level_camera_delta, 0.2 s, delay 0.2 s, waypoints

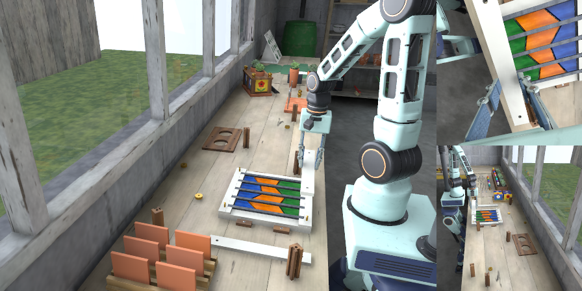R 318 550 1022, 0 100 0, -97 0 26, 39. Base. Camera 708, 0 43 90, 100 -1 0

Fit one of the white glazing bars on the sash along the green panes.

R493541487500501501492 B500501500
